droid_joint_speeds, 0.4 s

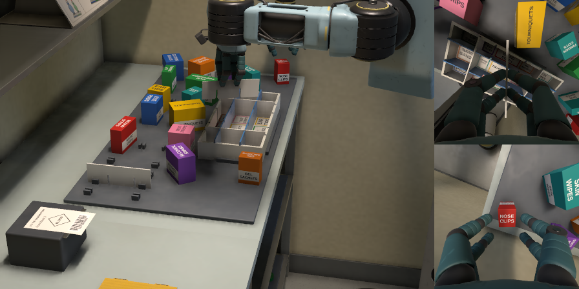R joints 82 52 -90 75 -93 82 160, 552 -340 114, 1 0 -100, 72 69 1, 44, tips 19 -30 131, 19 30 131, -19 31 131, -19 -31 131. L joints 89 20 -94 85 -93 87 23, 500 49 153, 3 5 -100, 74 -67 -1, 0, tips 19 7 130, 19 -6 131, -19 -7 130, -19 6 131. Torso joints 675. Base. Camera -385 1480 810, 48 -75 -45, -84 -54 0

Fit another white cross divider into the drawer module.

[0.00, 0.00, 0.00, 0.00, 0.00, 0.00, 0.00, 0.59, 0.000, 0.000, 0.000, 0.000, 0.000, 0.000, 0.000, 0.000, 0.000, 0.000, 0.000, 0.000, -0.11, -0.18, -0.07, -0.08, -0.11, -0.14, -0.51, 1.00, 0.000, 0.000, 0.000, 0.000, 0.000, 0.000, 0.000, 0.000, 0.000, 0.000, 0.000, 0.000, 0.000, 0.000, 0.000, 0.000]
